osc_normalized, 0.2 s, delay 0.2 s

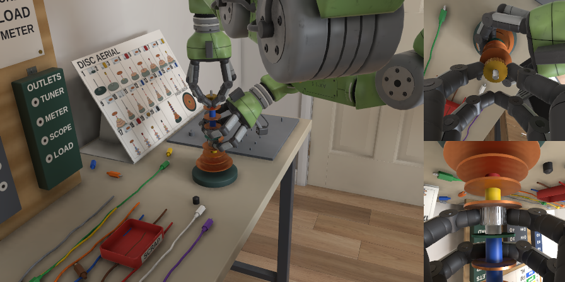R 597 -51 105, 31 80 -51, -93 36 0, 19, tips 19 -18 131, 18 17 131, -18 7 127, -18 -8 128. L 578 -57 209, 0 0 -100, -64 -77 0, 20, tips 18 19 146, 18 -17 147, -18 -5 146, -18 6 146. Base. Camera -74 488 520, 69 -57 -44, -65 -76 -4

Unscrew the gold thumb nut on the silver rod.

[0.000, 0.000, 0.000, 0.000, 0.000, 0.000, 0.94, 0.000, 0.000, 0.000, 0.000, 0.000, 0.000, 0.000, 0.000, 0.000, 0.000, 0.000, 0.000, 0.000, -0.027, 0.000, -0.012, 0.000, 0.340, 0.91, 0.000, 0.000, 0.000, 0.000, 0.000, 0.000, 0.000, 0.000, 0.000, 0.000, 0.000, 0.000, 0.000, 0.000, 0.000]
